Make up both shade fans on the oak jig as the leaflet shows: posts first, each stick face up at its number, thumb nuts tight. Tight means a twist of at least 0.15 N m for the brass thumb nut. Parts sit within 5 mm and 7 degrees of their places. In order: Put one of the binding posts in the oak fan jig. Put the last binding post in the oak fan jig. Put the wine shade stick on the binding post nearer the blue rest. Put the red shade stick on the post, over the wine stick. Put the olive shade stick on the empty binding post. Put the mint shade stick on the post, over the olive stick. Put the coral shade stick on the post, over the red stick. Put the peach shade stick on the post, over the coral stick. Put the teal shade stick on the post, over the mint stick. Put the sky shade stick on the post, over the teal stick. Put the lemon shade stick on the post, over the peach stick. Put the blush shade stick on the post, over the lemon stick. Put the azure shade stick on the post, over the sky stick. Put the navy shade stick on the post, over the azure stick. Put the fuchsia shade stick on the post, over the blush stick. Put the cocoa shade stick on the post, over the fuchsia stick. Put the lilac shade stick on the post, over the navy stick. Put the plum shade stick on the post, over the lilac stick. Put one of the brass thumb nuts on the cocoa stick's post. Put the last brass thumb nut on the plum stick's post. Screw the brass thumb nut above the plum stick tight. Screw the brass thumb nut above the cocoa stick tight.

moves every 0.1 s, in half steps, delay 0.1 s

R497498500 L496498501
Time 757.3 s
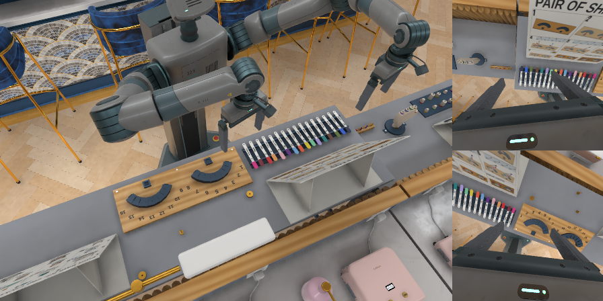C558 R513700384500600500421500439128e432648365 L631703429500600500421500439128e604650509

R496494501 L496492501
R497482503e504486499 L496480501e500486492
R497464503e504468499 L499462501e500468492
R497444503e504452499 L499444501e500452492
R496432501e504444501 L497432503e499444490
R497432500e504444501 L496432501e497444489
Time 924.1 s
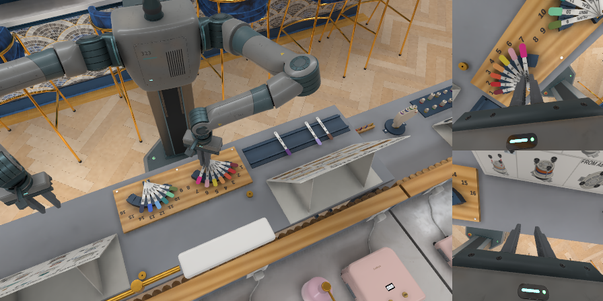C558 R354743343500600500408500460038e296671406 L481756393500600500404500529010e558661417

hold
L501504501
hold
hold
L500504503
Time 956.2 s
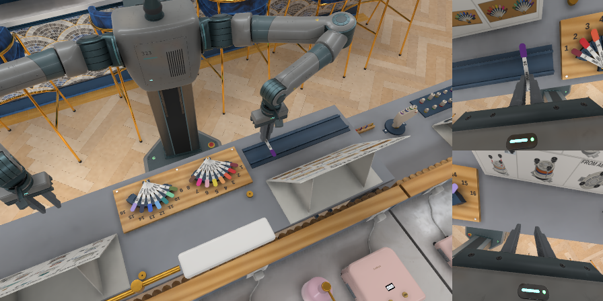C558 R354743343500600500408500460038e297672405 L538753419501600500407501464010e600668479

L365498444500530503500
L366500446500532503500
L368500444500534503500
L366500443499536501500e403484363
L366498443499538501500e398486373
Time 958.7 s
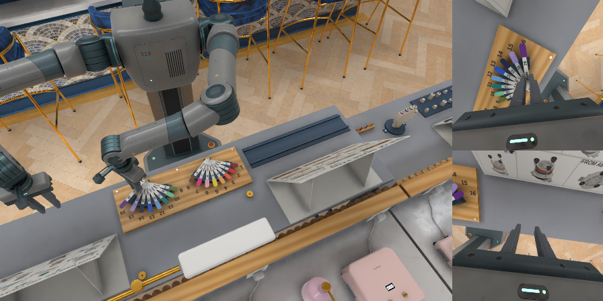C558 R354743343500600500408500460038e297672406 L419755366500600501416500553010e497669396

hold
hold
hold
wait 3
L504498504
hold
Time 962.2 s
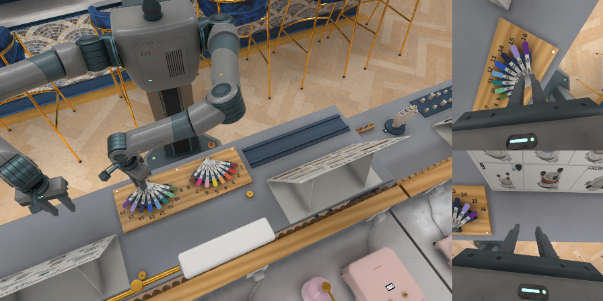C558 R366744340500600498404500472044e303670398 L423756368500600500416500554017e502668396

R642510474490558498500 L624486499500464500500
R642512474489562500500 L637494498500450500500e611484523
R640512472489566500500 L640496498500440500500e616482530
R639512471487568501500 L641498499501434499500e613482535
R636510465487568501500 L641498499501430499500e611488540
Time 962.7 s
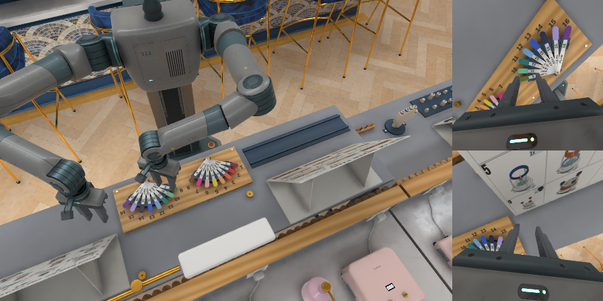C558 R396747334497600491401499517044e323665382 L450752367500600499404500526044e523664400

R634510457487568501500 L641498499501426499500e607488544
R628510448487568504500 L643498498500424500500
R617508431489568506500 L643498498500424500500
R600506414489566506500e660510455 L643498498500424500500
R574508395489564506500e650520465 L641498499500428500500
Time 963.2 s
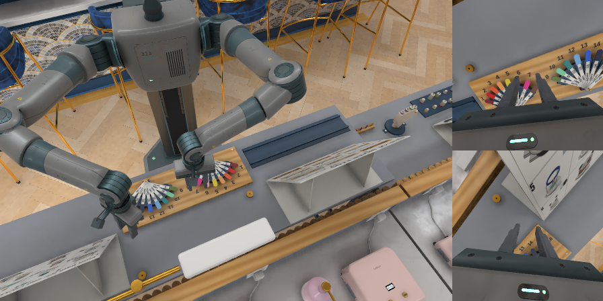C558 R420749325489599487418499557044e352663369 L476753367500600499402500480044e546661410

R547512382491560506500e645530474 L641498499501430499500
R526524383491552506500e635550478 L640502498501436499500
R514538394494544506500e626562486 L637510498501440499500
R508548417494534506500e609570492 L624522499500454500500
R504548438494526506500e592566497 L610532499500466500500
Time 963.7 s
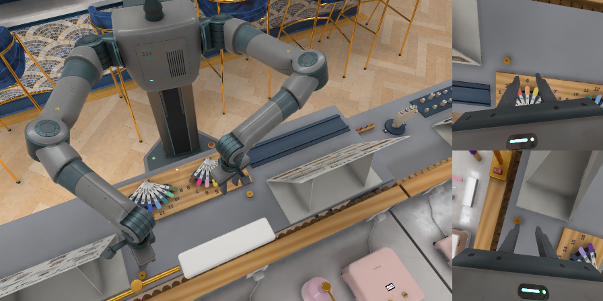C558 R431755300479597490450499587044e380669364 L507754366500600500425500433044e564661422

R502540459494518503500e571552498 L586540500
R499530473496512501500e549542502 L566540499
R495518486 L545536501
L530528502
hold
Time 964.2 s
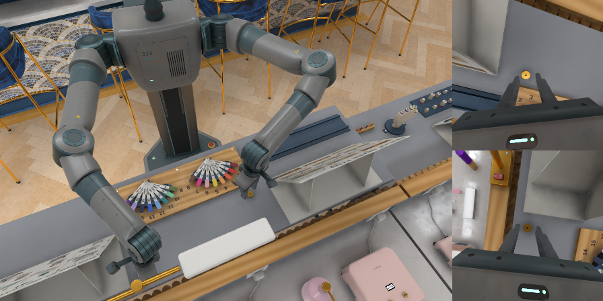C558 R432762293476597490460499592044e393678363 L523761365499600500433500426044e573666429

L504506501
hold
hold
L499498501
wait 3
R496498504 L496496501
R494498503
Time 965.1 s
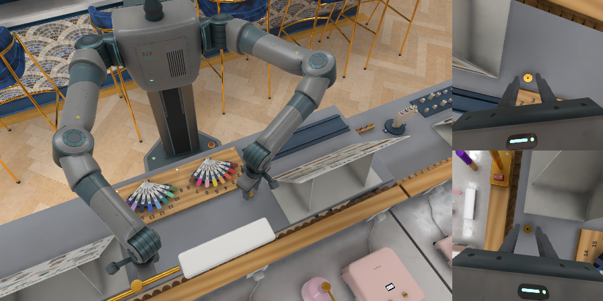C558 R432762292476597490460500592044e393679363 L524763365500600500433500426044e574667429

hold
L496498501
hold
hold
hold
R501504504 L499502501
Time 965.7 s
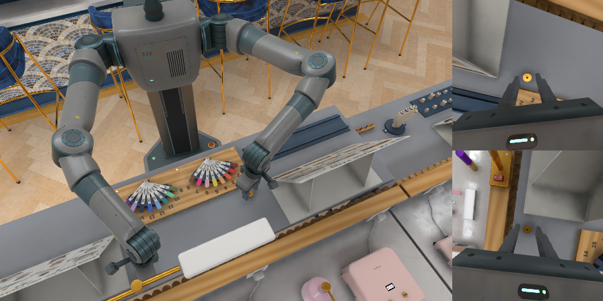C558 R431762292476597490460500592044e393679363 L524763365500600500433500426044e574667429

R501508504 L499508504
R503514506 L499514504
R501516504 L499518504
R501516504 L499516501
R499514504 L499514501
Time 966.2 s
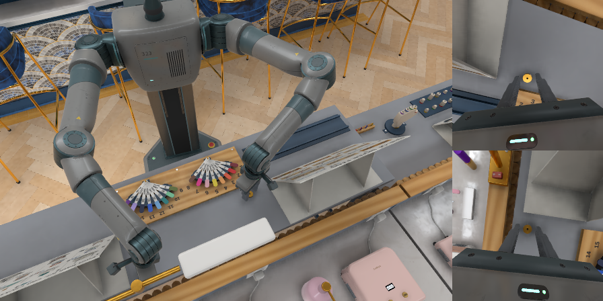C558 R432765293476597490460500592044e393680363 L524765365500600500433500426044e574668429

L499508501
R499504504500500500474 L497504503499498499473
hold
L497500503
R497500503 L499498501500500500500
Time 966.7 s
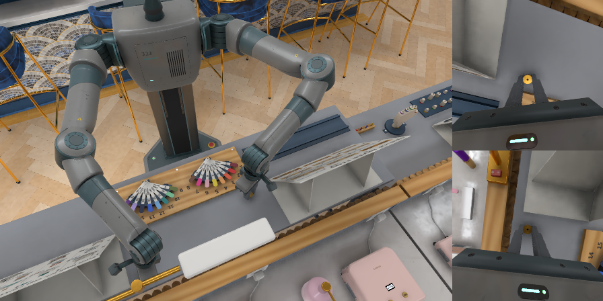C558 R432766293476597490460500592023e394682363 L524767365500600500434500425023e573670428

R497496503 L499496501
R497482503500500500495 L499482501e494488497
R499460504 L499462501
R497432511 L494434506500496500500
R494414525 L487418515500490500500
R489422558e448438504 L463424539500480500500
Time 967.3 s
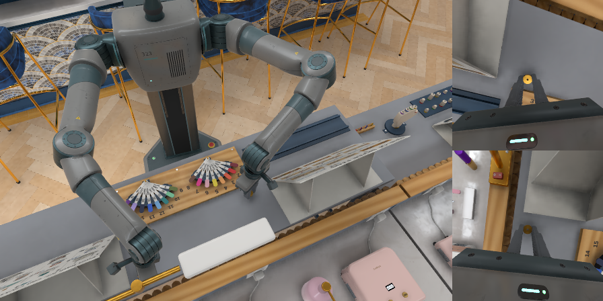C558 R432762293476597490460500592023e393679363 L524763365500600500434500425023e573666429

R485446590500496500500e426436505 L434444564500470500500
R483472606500478500500e414446506 L414468584501462499500
R483488603500456500500e407460510 L404486593501458499500
R485496587503426500500e411470512 L401496596503456500500
R489500572503404500500 L403498595501458501500
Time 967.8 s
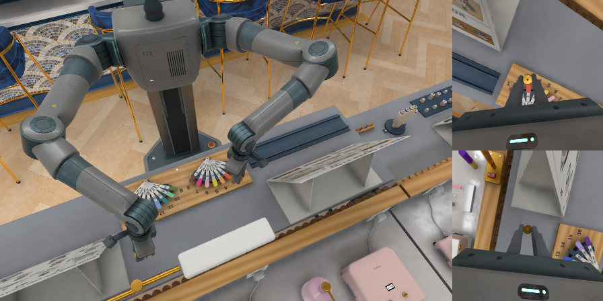C558 R430751308477596486451501587023e376666365 L511752377501600499451500413023e572658431

R492500561503388500500 L410502588501462501500
R494500556503384500500 L420504581501470501500e462482473
R494498551501382501500 L431506567500478500500
R495498547501382501500e419504520 L444508557
R497498545500382500500e419504523 L458508543501494501500
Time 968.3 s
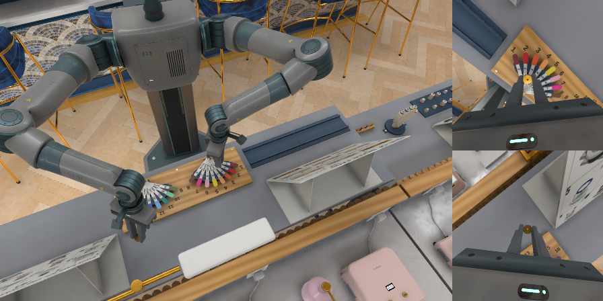C558 R428752321492597475405500531023e357663368 L494753394501600500474500404023e565653426

R497498545500382500500 L471508531
R497498545500380500500 L484504518
R498498544501380501500
R497498542501380501500e447524518
R497498540500382500500e455522516
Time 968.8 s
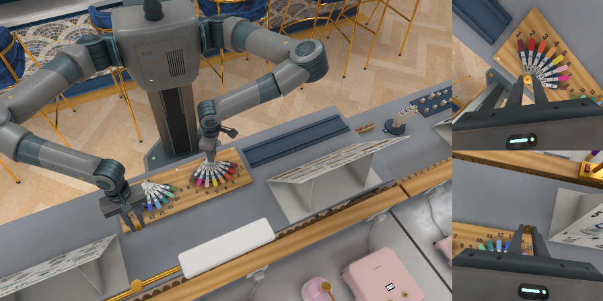C558 R427752329513597477414500450023e341665373 L488754400500600500476500403023e562652423

R495498541500382500500e463520514
R497498542500380500500
R497498542500380500500
R497498540500380500500
R497498540500380500500e509526492
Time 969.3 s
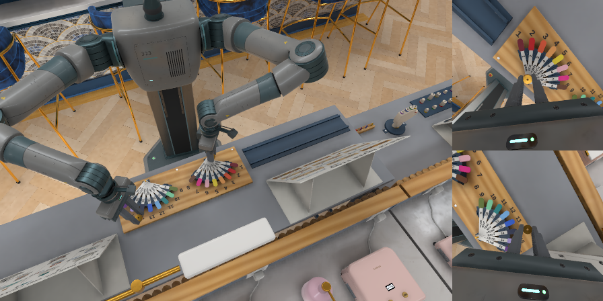C558 R426752337525597495479500402023e333669375 L488754400500600500476500403023e562653423

R495498541500380500500e523518486
R497496542500380500500e527514485
R494498542500382500500e537514481
R497496542500380500500e541514479
R494498542500380500500e544510479
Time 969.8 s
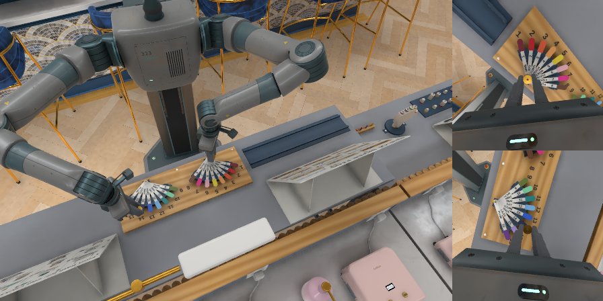C558 R425752345521597515559500419023e336673373 L488754400500600500476500403023e562652423

R494498542500380500500e547508479
R494498542500382500500e550506479
R492498544501382501500e547502482
R492496544501382501500e550500482
R494498545500380500500e544498485
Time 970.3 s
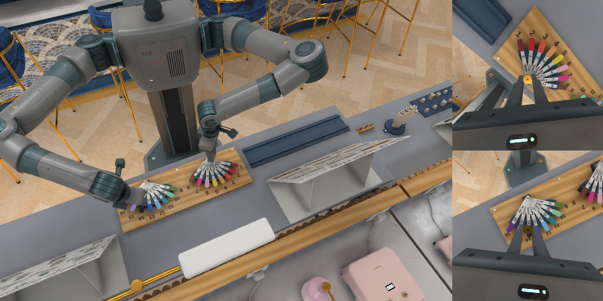C558 R424752353503597525600500490023e344674370 L488754400500600500476500403023e561652423

R494496545500380500500
R494498548500380500500
R491498551501382501500
R491500554501382501500e524496493
R491502559501388501500e520494495
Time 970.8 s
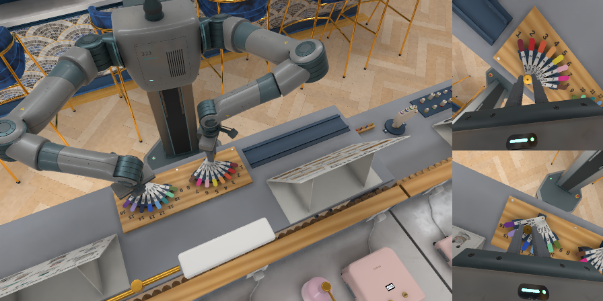C558 R422752362483597518573500568023e352674367 L488754400500600500476500403023e562652423

R492504564500418500500
R491506565500452500500
R491508556
R492508544
R495504527
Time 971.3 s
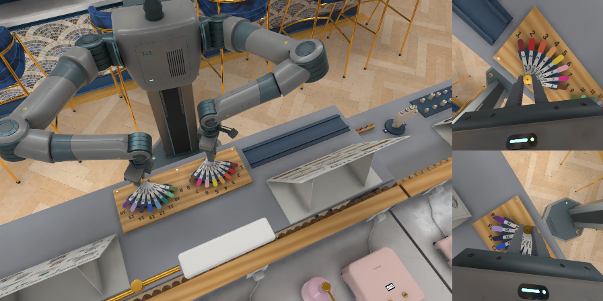C558 R420753374475597507528501596022e353674367 L488754400500600500476500403023e562652423

hold
hold
hold
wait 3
R503500503
hold
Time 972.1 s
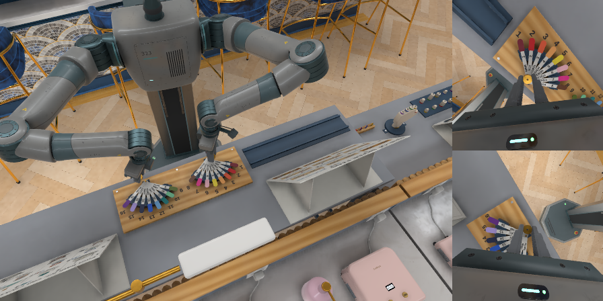C558 R420754377475597507528500596022e353674367 L488754400500600500476500403023e562652423

hold
R501498501
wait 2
R510498499500490500500 L491500506499492499500
R520498495500482500500 L480500508497484500500
R526498492500474500500 L474500508497480500500
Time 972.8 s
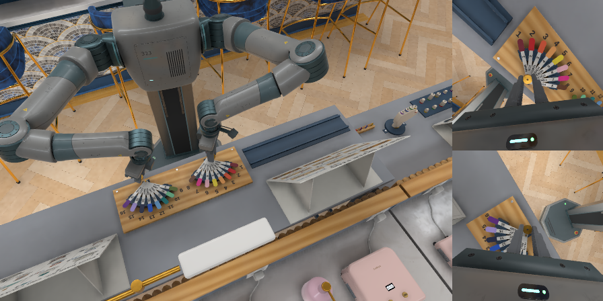C558 R420754377475597507527500596022e354674367 L487754400500600500477500403023e561652423

R523500492500474500500 L474500508499480501500
R516502496500480500500 L483502505500486500500
R507504499 L491506506
R501508501 L496508504500496500500
R500510503 L499510504
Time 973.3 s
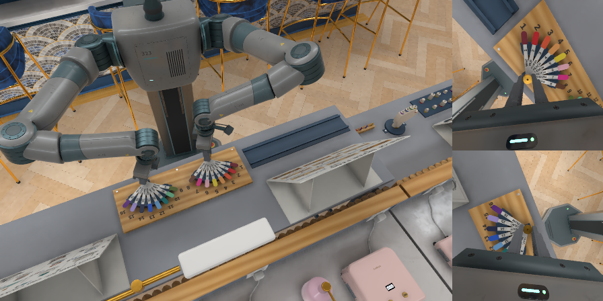C558 R424754375474597503513500599022e359675366 L484755401500600499488499401023e558652420

R500508503
hold
hold
L500500500
hold
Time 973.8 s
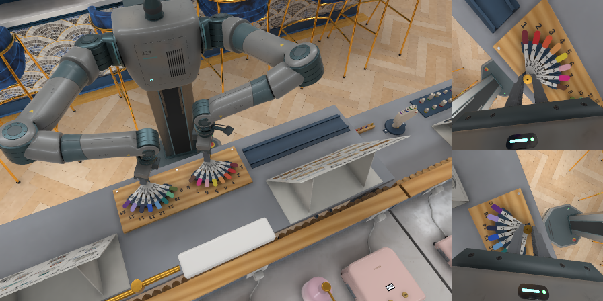C558 R424755375474597503512500599022e359675365 L483757401500600499489499401023e558653419

hold
hold
R499500501
R497496503
R489492506
R480492511e483490505
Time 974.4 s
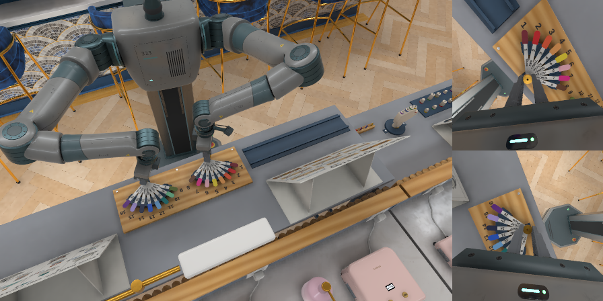C558 R424755375474597503512500599022e359675365 L483757401500600499489499401023e558653419

R474492514
R476494512
R484496510
hold
hold
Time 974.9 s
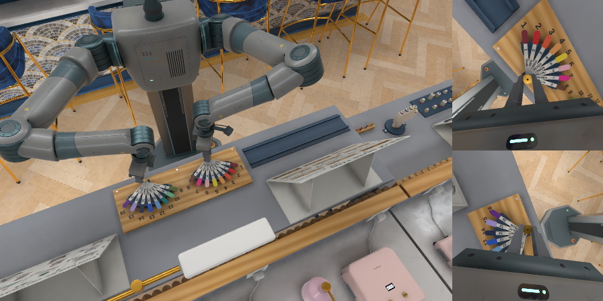C558 R420754377475597503512500599022e355674367 L483757401500600499489499401023e558653420

hold
hold
R510498499500498500500
R518498493
R526498492499496501500
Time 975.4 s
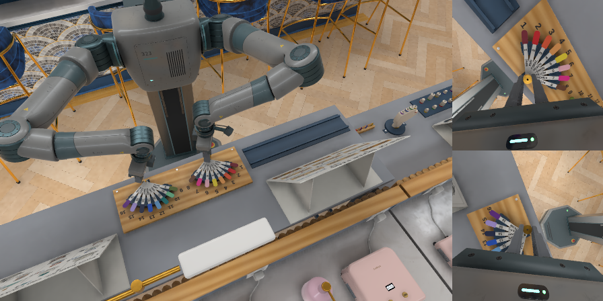C558 R420754377474597503511500599022e355674367 L483757401500600499489499401023e558653420

R524500493499496501500
R516502496
R507504499
R501508501
R500510503
